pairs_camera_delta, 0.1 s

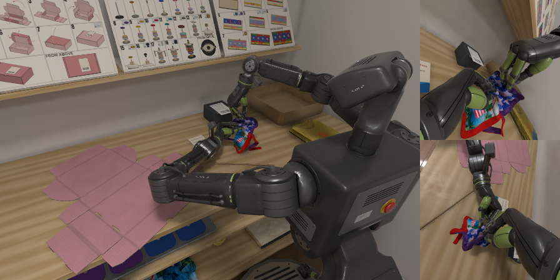R 141 -104 1141, 36 72 60, -91 41 5, 0, tips 15 41 125, 24 48 125, 6 51 127, -10 43 56, -22 42 51. L 126 -54 1161, 93 -13 35, 36 54 -76, 0, tips 15 -41 124, 24 -51 125, 6 -50 124, -10 -43 56, -22 -42 51. Base. Camera 1466, 2 -82 -57

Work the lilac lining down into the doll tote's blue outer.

R: position x=+4 y=+6 z=+6 rotation rx=-0.5 ry=-2.2 rz=+0.5 thumb thumb_x=+7 thumb_y=+44 thumb_z=-27 index index_x=-8 index_y=-21 index_z=-11 middle middle_x=-3 middle_y=-23 middle_z=-15 ring ring_x=+0 ring_y=+0 ring_z=+0 little little_x=+0 little_y=+0 little_z=+0 | L: position x=+0 y=+0 z=+0 grip=+1 thumb thumb_x=+6 thumb_y=-40 thumb_z=-25 index index_x=-6 index_y=+22 index_z=-12 middle middle_x=-1 middle_y=+18 middle_z=-12 ring ring_x=-1 ring_y=+0 ring_z=+0 little little_x=+1 little_y=+1 little_z=+1
